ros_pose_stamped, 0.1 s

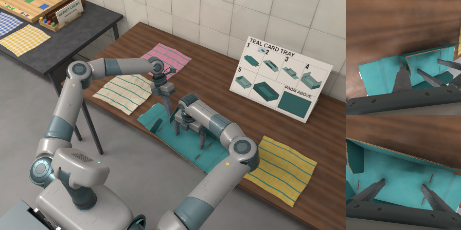R 619 -11 15, 1 0 -100, -1 -100 0, 128. L 682 144 48, -15 -39 -91, -8 -91 40, 0. Base. Camera -120 -497 1257, 51 39 -77, 58 -81 -4
right_pose: {position: {x: 0.6193, y: -0.0112, z: 0.0148}, orientation: {x: 1.000, y: -0.005, z: 0.004, w: 0.000}}
right_gripper: {position: 0.1277}
left_pose: {position: {x: 0.6817, y: 0.1436, z: 0.0476}, orientation: {x: 0.976, y: -0.055, z: -0.064, w: 0.201}}
left_gripper: {position: 0.0000}
base: {forward: 0.0000, left: 0.0000, turn_left: 0.000}

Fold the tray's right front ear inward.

right_pose: {position: {x: 0.6175, y: -0.0120, z: 0.0050}, orientation: {x: 1.000, y: -0.001, z: 0.001, w: 0.004}}
right_gripper: {position: 0.1280}
left_pose: {position: {x: 0.6867, y: 0.1138, z: 0.0465}, orientation: {x: 0.975, y: -0.056, z: -0.066, w: 0.203}}
left_gripper: {position: 0.0005}
base: {forward: -0.0002, left: 0.0000, turn_left: 0.000}
